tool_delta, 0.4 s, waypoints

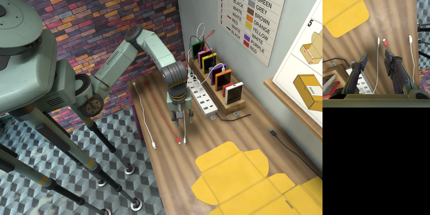R -45 659 483, 0 100 1, -100 0 3, 46. Base. Camera 798, -16 75 64, 98 20 0

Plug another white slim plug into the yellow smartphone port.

R513507585500501502500 B500500500
